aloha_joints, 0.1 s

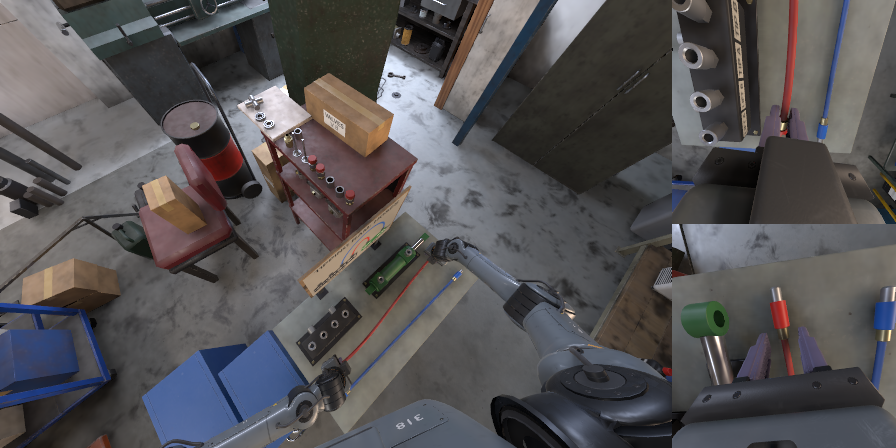R joints 10 41 -35 48 -27 -32 -66, 364 -542 26, 12 -24 -96, -90 -44 0, 40. L joints 6 28 -90 101 0 -62 15, 108 2 108, 10 -19 -98, -97 -25 -5, 14. Torso joints 756. Base. Camera 218 -20 1027, 40 -14 -90, -33 -95 0
[0.111, 0.488, -1.578, 1.764, -0.003, -1.089, 0.267, 0.15, 0.170, 0.707, -0.613, 0.846, -0.472, -0.551, -1.143, 0.43, 0.756, 0.000, 0.000, 0.000]

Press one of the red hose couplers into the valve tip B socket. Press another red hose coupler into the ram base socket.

[0.111, 0.489, -1.577, 1.765, -0.004, -1.089, 0.267, 0.00, 0.190, 0.684, -0.627, 0.792, -0.451, -0.530, -1.165, 0.43, 0.756, 0.000, 0.000, 0.000]
